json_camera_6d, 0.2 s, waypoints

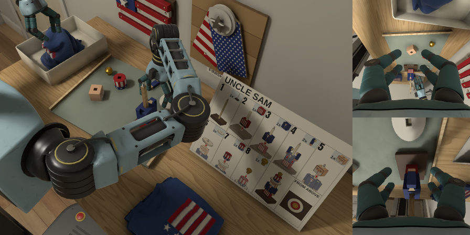R -66 -74 1061, -16 75 65, 81 47 -34, 76, tips 19 -46 131, 19 46 131, -19 46 131, -19 -46 131. L -446 -296 1105, 31 74 60, 58 -65 49, 38, tips 19 27 131, 19 -27 131, -19 -28 131, -19 28 131. Base. Camera 935, -1 -61 -80
{"right": {"position": [-0.066, -0.074, 1.061], "rotation": [0.560, -0.473, 0.680, 0.814, 0.468, -0.344], "gripper": 0.076, "thumb": [0.019, -0.046, 0.131], "index": [0.019, 0.046, 0.131], "middle": [-0.019, 0.046, 0.131], "ring": [-0.019, -0.046, 0.131]}, "left": {"position": [-0.446, -0.296, 1.105], "rotation": [-0.751, -0.199, 0.630, 0.583, -0.648, 0.491], "gripper": 0.038, "thumb": [0.019, 0.027, 0.131], "index": [0.019, -0.027, 0.131], "middle": [-0.019, -0.028, 0.131], "ring": [-0.019, 0.028, 0.131]}, "base": [0.000, 0.000, 0.000]}

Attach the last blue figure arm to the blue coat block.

{"right": {"position": [-0.067, -0.094, 1.051], "rotation": [0.646, -0.386, 0.659, 0.735, 0.547, -0.400], "gripper": 0.077, "thumb": [0.019, -0.047, 0.131], "index": [0.019, 0.046, 0.131], "middle": [-0.019, 0.046, 0.131], "ring": [-0.019, -0.047, 0.131]}, "left": {"position": [-0.446, -0.297, 1.105], "rotation": [-0.751, -0.199, 0.630, 0.583, -0.648, 0.490], "gripper": 0.039, "thumb": [0.019, 0.028, 0.131], "index": [0.019, -0.028, 0.132], "middle": [-0.019, -0.027, 0.131], "ring": [-0.019, 0.027, 0.131]}, "base": [0.000, 0.000, 0.000]}
